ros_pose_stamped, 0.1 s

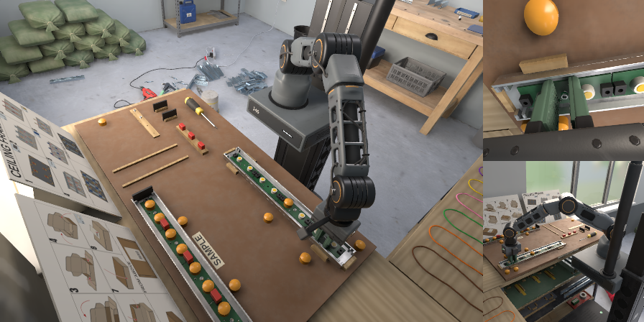R 400 469 45, 0 0 -100, 0 -100 0, 16. Base. Camera 850 581 680, -50 -50 -71, -77 64 9
pose: {position: {x: 0.3996, y: 0.4687, z: 0.0445}, orientation: {x: -1.000, y: 0.000, z: 0.000, w: 0.001}}
gripper: {position: 0.0158}
base: {forward: 0.0000, left: 0.0000, turn_left: 0.000}

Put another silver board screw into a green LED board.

pose: {position: {x: 0.3996, y: 0.4688, z: 0.0464}, orientation: {x: -1.000, y: 0.000, z: 0.000, w: 0.000}}
gripper: {position: 0.0227}
